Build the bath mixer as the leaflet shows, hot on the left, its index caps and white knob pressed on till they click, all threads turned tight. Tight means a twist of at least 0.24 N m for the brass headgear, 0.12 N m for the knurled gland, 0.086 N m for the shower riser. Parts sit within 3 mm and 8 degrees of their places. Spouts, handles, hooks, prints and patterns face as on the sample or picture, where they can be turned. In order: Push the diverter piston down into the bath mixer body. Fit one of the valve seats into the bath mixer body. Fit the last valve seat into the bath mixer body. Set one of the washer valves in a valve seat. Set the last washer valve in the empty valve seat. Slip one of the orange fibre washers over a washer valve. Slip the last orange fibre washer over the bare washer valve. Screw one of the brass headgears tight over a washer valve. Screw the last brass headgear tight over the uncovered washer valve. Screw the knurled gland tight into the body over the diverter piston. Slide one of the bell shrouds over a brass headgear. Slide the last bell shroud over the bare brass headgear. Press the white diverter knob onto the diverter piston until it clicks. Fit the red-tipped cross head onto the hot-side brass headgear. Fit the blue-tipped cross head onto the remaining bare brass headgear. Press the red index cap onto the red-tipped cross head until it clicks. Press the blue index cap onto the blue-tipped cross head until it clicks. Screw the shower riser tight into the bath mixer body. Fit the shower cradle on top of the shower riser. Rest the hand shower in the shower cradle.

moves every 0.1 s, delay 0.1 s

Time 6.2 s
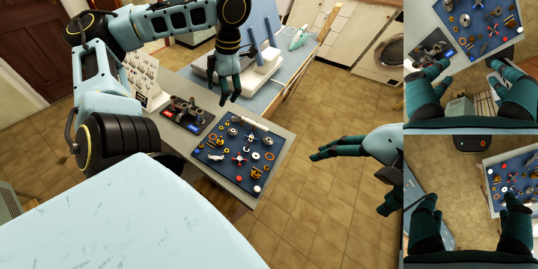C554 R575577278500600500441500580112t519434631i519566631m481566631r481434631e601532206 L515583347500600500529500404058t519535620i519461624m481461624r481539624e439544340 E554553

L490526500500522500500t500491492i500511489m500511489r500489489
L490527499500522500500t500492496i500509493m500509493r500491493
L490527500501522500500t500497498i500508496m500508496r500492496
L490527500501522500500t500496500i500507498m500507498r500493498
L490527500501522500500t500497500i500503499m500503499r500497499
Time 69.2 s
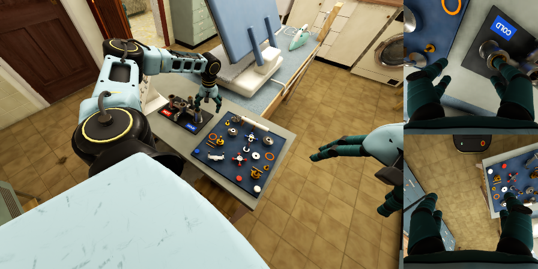C554 R575576278500600500441500580112t519434631i519566631m481566631r481434631e601532206 L508637388500600500401500514078t519547631i519453631m481453631r481547631e450555344 E554553

L508501492
L510500491
L510499491t500497500
L511499490t500494500
L512499489t501491501
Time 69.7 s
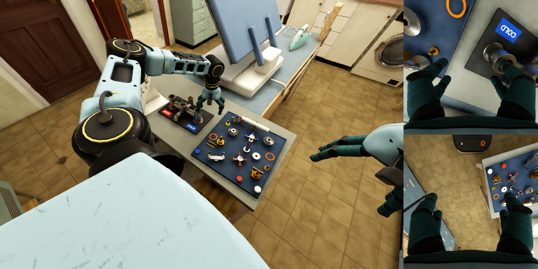C554 R576576277500600500441501580112t519434631i519566631m481566631r481434631e601532205 L511637386500600500401500515087t517556630i519453631m481453631r481547631e452555344 E554553

L512498488t502487501
L512498488t502483502
L510498490500498500500t502480502
L508498492t502479502
Lt502480502
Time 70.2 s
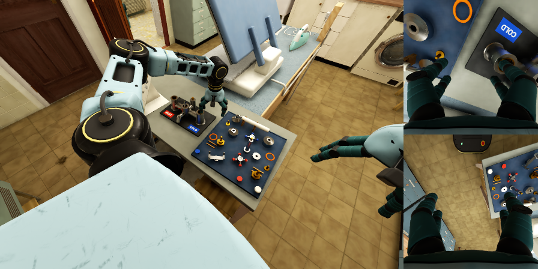C554 R576576277500600500441500580112t519434631i519566631m481566631r481434631e601532205 L514637384499600500401499515083t518552630i519453631m481453631r481547631e453556345 E554553

Lt502481501
hold
Lt501484500
Lt501485500
L504498497
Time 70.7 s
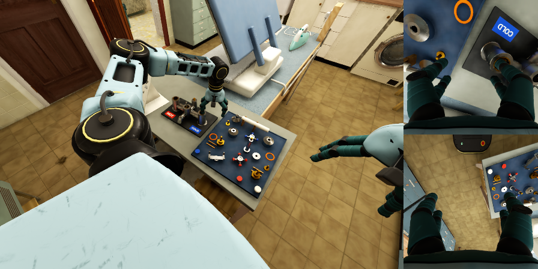C554 R576576277500600500441500580112t519434631i519566631m481566631r481434631e602532205 L514637383499600500401499515078t519546631i519453631m481453631r481547631e454556345 E554553

Lt500486500
hold
Lt500487500
Lt500488500
Lt500489500
hold
Lt500490500
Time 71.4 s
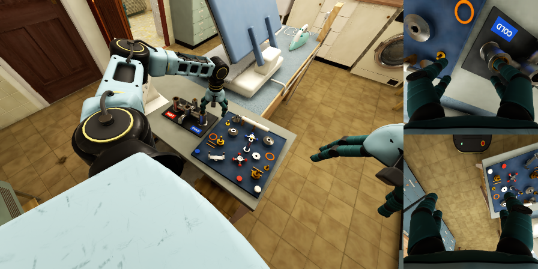C554 R576576278500600500441500580112t519434631i519566631m481566631r481434631e601532205 L514637383499600500401499514076t519544631i519453631m481453631r481547631e454556345 E554553

L501498499t500491500
L497498501
L493496502t499492500
L493493503t499494500
L495489502t499498500
L497486501t500501500
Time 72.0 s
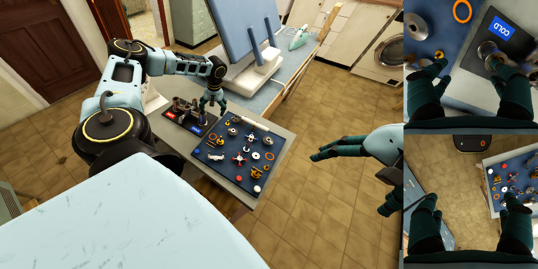C554 R576576278500600500441500580112t519434631i519566631m481566631r481434631e601532206 L512636385500600500401500514069t518538631i519453631m481453631r481547631e451555345 E554553

L498486500t500505500
L499490499t500508500
Lt500507500
hold
hold
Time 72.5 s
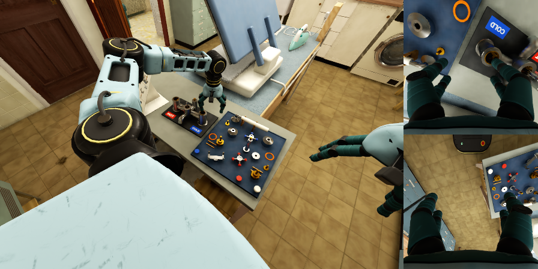C554 R575576278500600500441500580112t519434631i519566631m481566631r481434631e601532206 L511632385500600500401500514077t518546631i519453631m481453631r481547631e450555345 E554553

hold
L502493495t500495495i500508492m500508492r500493493
L506487491500501500500t500488485i500515485m500514485r500487486
L515483482500502500500t500484482i500517482m500517482r500483482
L523483474500504500500t501487485i500514486m500513486r500486485
L533484463500506500500t500490490i500509490m500509490r500490489
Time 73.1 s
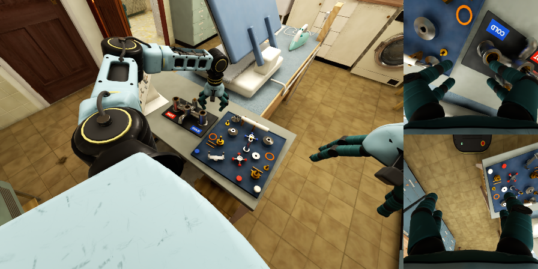C554 R575576278500600500441500580112t519434631i519566631m481566631r481434631e601532206 L515629382500600500401500515048t519532617i519468617m481468617r481533618e450554345 E554553

L540486456500507500500t500491494i500509494m500509494r500491493
L544488451500507500500t500491497i500508496m500508496r500492496e524495506
L546490449500507500500t500492499i500509498m500509498r500491498e531495506
L546493448500507500500t500498499i500503498m500503498r500496498e535495505
L546495447499508500500t500497500i500504500m500504500r500496500
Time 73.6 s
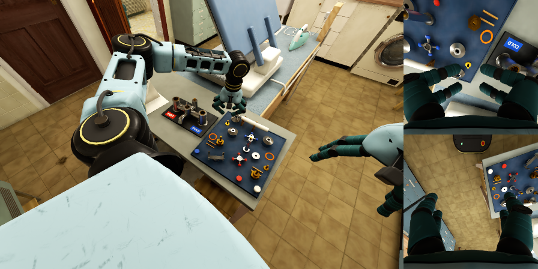C554 R575576278500600500441500580112t519434631i519566631m481566631r481434631e601532206 L532624364499600501403499524023t519519609i519480609m481480609r481520609e460552347 E554553

L547498447499508499500t500498499i500503499m500503499r500497499
L547501447499508499500t500498500i500502500m500502500r500498500
L547506447500507499500t500498499i500503499m500503499r500497499
L546510448500507500500t500500501i500500501m500501500r500499500e553505493
L545517449500507500500e554506489
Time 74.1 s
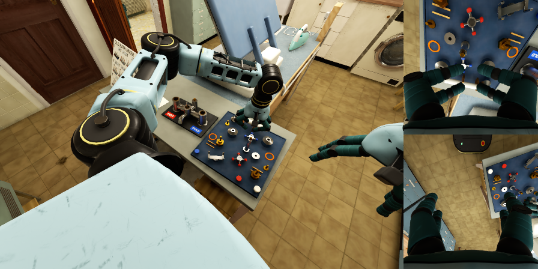C554 R575577278500600500441500580112t519434631i519566631m481566631r481434631e600532206 L552624342499600500406499535017t519517608i519483608m481483609r481517608e480553347 E554553

L543523452500507499500e552510486
L537533458500507499500e546515484
L530541465500505499500
L520544477
L511543487500502499500
